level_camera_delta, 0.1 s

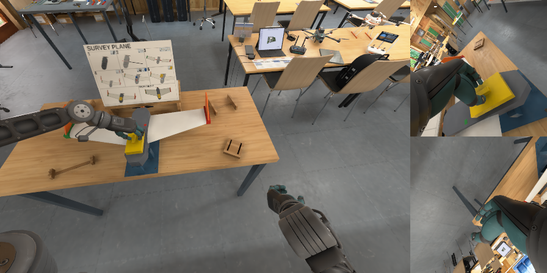R 284 529 127, 78 48 41, -62 69 38, 33, tips 15 23 124, 21 71 126, 4 71 126, -12 71 121. L -317 568 392, -2 99 15, -98 1 -17, 28, tips 15 -25 124, 24 -68 125, 6 -68 125, -10 -40 65. Base. Head 31 55. Camera 721, 0 82 57, 100 0 0

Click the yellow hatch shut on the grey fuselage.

R500500500500500500501t500500500i500500500m500500500r500500500 L511471502500504501501t500500500i499499501m500500500r500500500 B500500500
